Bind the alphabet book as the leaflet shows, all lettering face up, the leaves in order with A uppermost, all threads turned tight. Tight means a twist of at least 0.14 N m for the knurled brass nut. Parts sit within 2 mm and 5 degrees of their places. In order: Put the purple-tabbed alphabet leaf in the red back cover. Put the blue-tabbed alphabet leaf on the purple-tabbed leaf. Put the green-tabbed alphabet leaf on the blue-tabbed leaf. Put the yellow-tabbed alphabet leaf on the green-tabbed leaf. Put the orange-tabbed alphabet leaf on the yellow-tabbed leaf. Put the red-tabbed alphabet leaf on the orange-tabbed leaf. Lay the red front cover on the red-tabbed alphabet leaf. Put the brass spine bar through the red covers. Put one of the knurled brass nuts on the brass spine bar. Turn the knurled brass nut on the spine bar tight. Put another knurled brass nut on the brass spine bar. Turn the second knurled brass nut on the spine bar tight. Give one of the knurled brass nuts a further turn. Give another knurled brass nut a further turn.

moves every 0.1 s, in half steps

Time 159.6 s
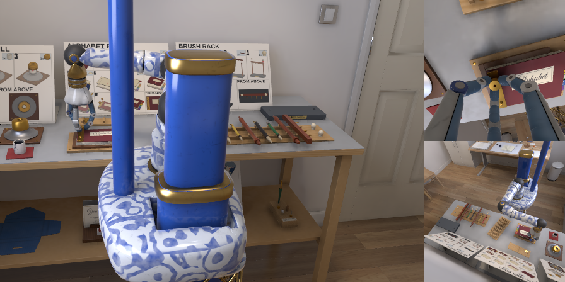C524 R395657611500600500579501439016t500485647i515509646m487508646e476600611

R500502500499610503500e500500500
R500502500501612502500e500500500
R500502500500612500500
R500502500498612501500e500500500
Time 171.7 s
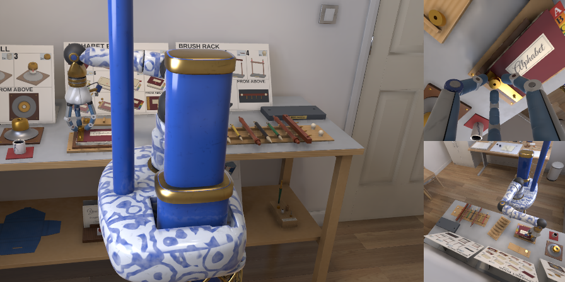C524 R395657611500600500551500414029t500478647i520511647m481511646e476600611

R500500500499390498500t500503500i497498500m502499500e500502500
R502500499500390500500t500505500i495497500m504498500
R502500499500396500500t500505500i495497500e503506501
R500500500500434500500t500505500i494497500m504498500
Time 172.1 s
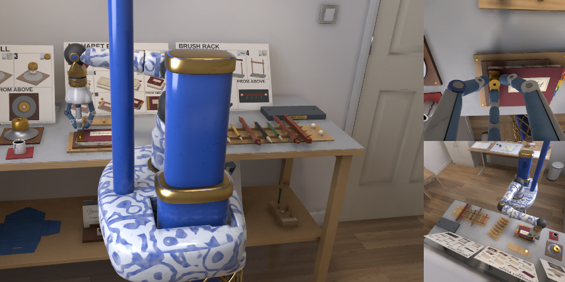C524 R395657611500600500595500467022t500482647i516509647m484510647e476601611

Rt500505500i498499499m504497500
Rt500503500i499499499m504497500
Rt500503498i494496497m504498498
Rt500508496i487492494m509495495
R502500499t500510495i485491492m511494493
R502500499500508500500
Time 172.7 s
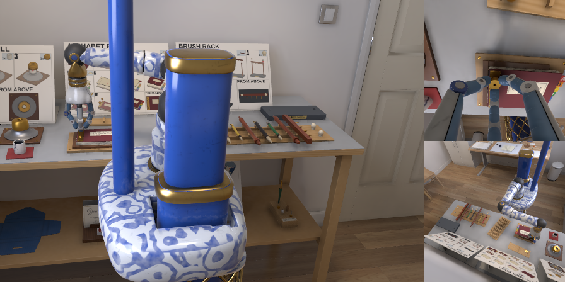C524 R395657611499600500597501477017t500484647i515509647m486508647e476601611

R500498500500544500500i487492493
R500498500500586500500e497498499
R500500500501606502500t500510495i486492493m511494494
R500498500501610502500t500511494i484492492m512493493e500500500
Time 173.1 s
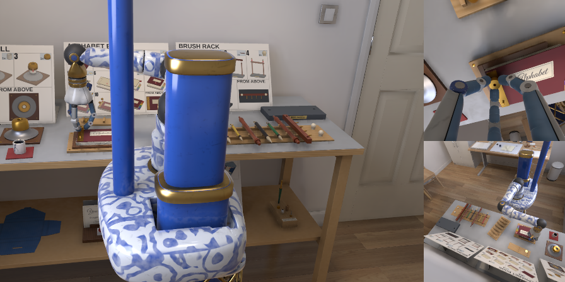C524 R395657611500600500573500432016t500484647i515508647m486508646e476600611

R500498500501612502500t500513494i483491491m514492492
R500500500499612503500t500513493i482490490m515491491e500500500
R501498502499610503500e500502500
R501498502498610501500e500500500
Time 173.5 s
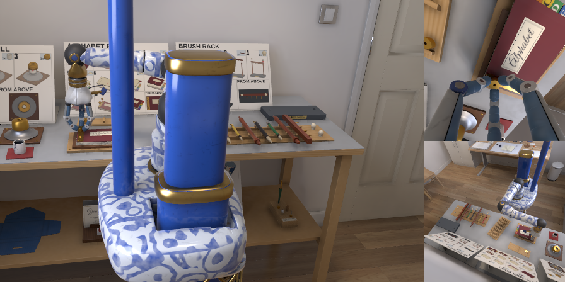C524 R395657611499600500500500400016t500485646i514508647m486508646e476600611

R502500499500610500500e500496500
R502500499501610502500e500498500
R502498499501610502500e500498500
R502498499499612503500e500498500
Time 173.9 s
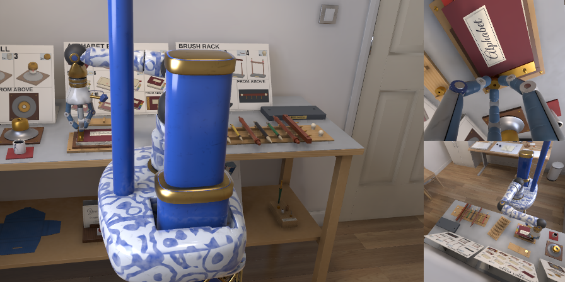C524 R395657611500600500427500432016t500485646i514508647m486508646e476600611

R502500499499612503500e500496500
R502500499501610502500e500496500
R502498499500610500500e500498500
R502500499498610501500
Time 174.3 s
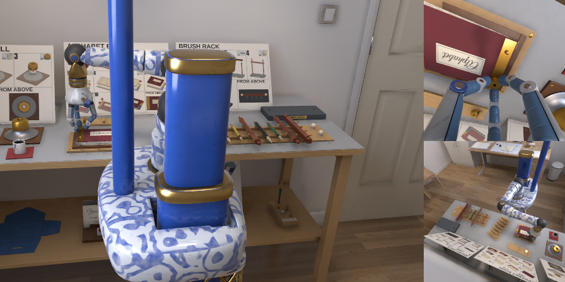C524 R396657611500600501400500497016t500485646i514509647m486508646e476599611

R502500499499610503500e500496500
R502498499501610502500e500498500
R502500499501612502500e500498500
R502500499501612502500e500498500
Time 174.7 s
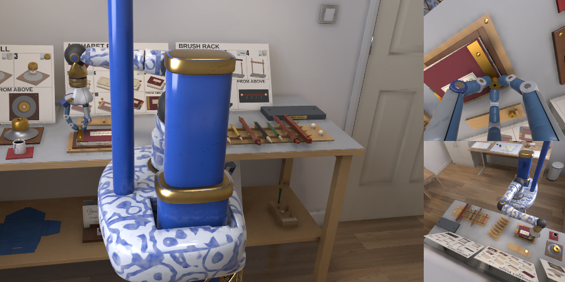C524 R396657611500600500437500578016t500485646i514509647m486508646e476598611

R501498497501610502500
R499500498501610502500e500500500
R499500498499610503500
R500498500499610503500e500498500
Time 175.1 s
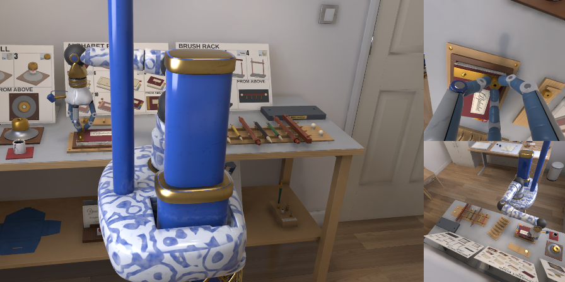C524 R395657611500600500513500599016t500485646i514509647m486508646e476598611

R500498500501610502500
R499500498501610502500e497494499
R499500498501612502500e500500500
R500500500498604501500t500509496i487492493m512493494
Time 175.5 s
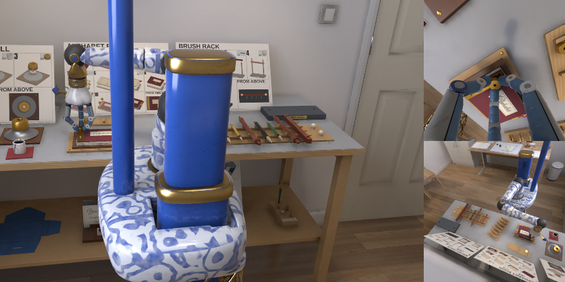C524 R395657611500600501582500558016t500485646i514509647m486508646e476597611

R500500500498564501500t500503499i495497498m504498498
R500498500500524500500t500499500i501500500m499500500
Rt500499500i501501500m499501500
R500498500500492500500t500498500i501501500m498501500
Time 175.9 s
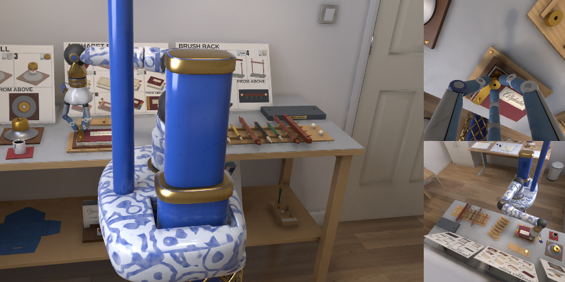C524 R395657611500600500595500532019t500483646i516509647m485509646e476595611

R500498500500454500500t500498500i501501500m498501500e500504500
R502498499500412500500t500496499i503502499m497502499e503508501
R502498499499392498500m498501500e503508501
R502500499501390497500t500498500e498510501
